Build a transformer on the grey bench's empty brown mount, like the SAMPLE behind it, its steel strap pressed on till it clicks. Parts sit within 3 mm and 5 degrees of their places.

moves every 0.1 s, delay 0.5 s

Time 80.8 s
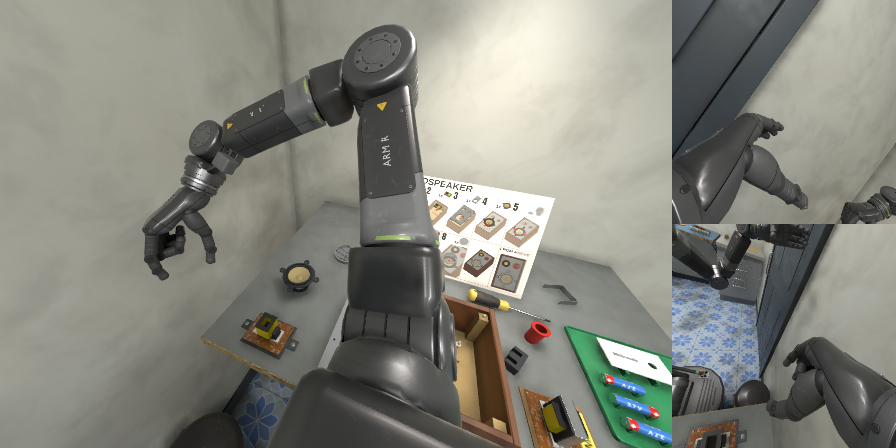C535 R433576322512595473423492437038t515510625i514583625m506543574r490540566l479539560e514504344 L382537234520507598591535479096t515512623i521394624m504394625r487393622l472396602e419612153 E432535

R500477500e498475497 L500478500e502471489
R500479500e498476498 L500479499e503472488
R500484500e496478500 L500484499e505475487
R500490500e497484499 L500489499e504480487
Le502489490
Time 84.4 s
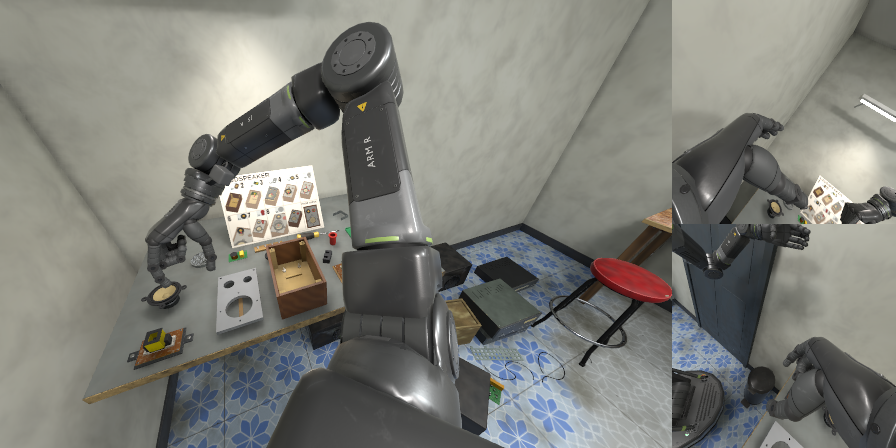C535 R429578324512596473423492437038t515510625i514583625m506543574r490540566l479539560e508503344 L378539236520506598592534479096t515512623i521394624m504394625r487393622l472396602e418607144 E432535

R503500501500502501500t500494500i501506500
R505501505499504501500t500490500i501511500e512507507
R511504511498508503500e525514513
R516507517496511504500e534518514
R524511524495515505500
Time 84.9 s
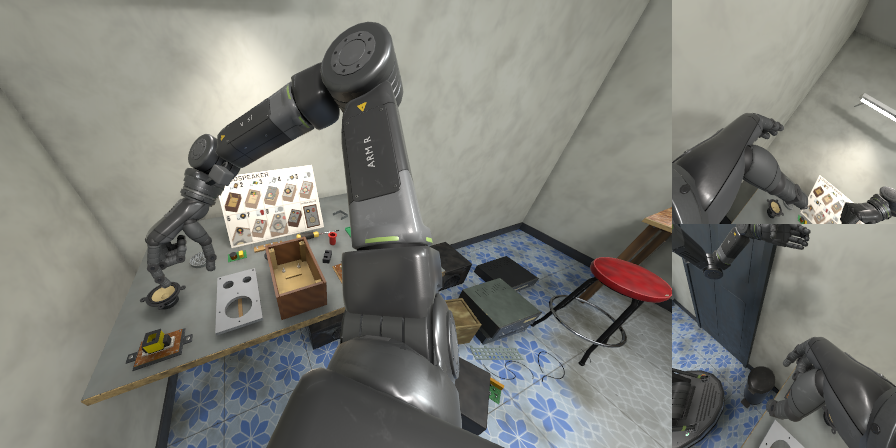C535 R429579324512595473423492437038t515510625i514583625m506543574r490540566l479539560e509503343 L378540236520506598592534479096t515512623i521394624m504394625r487393622l472396602e419607143 E432535

R529514530495518504500
R531516533494519504500
R530518534494519503500
R530519534494519502500
R530519536495519502500
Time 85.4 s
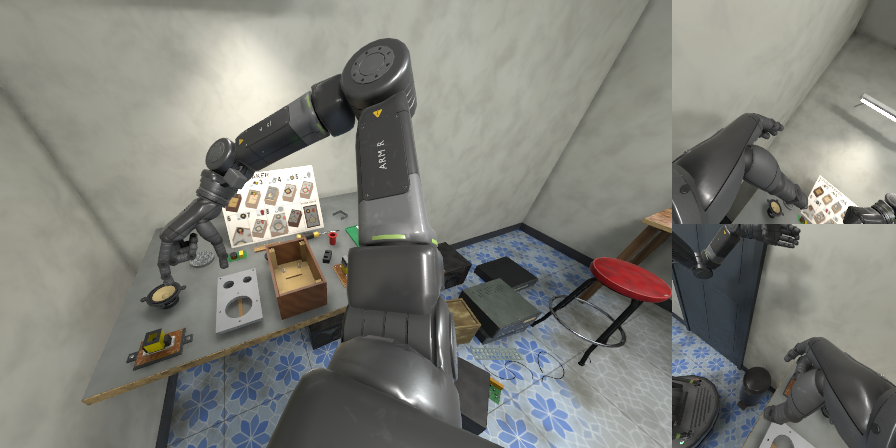C535 R432580328506595469417488445053t515501625i515594626m506543574r490540566l479539560e517507347 L378540236520506598592534479096t515512623i521394624m504394625r487393622l472396602e419607143 E432535

R529519535495519501500
R528519535494519500500
R527519534494519499500
R526519534495519499500
R525519533495519499500
